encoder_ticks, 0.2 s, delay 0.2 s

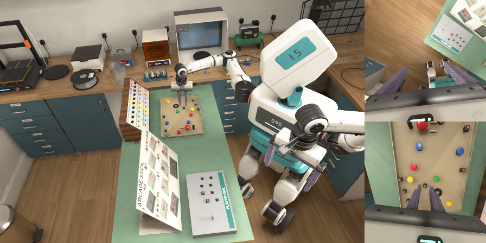R joints 89 131 -90 107 -90 90 -66, 127 -629 873, 0 -1 -100, 67 -75 0, 28. L joints 157 23 -128 77 -33 104 -141, 404 176 1224, 0 0 -100, 0 -100 0, 128. Torso joints 306. Base. Camera 924 288 1951, -45 -53 -72, -71 70 -7
3066,3539,1028,3269,1024,3069,1302,28,3834,2315,596,2921,1669,3231,449,128,306,0,0,2048

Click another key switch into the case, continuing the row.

3066,3538,969,3268,1007,3014,1304,28,3834,2315,596,2921,1669,3231,449,128,306,0,0,2048
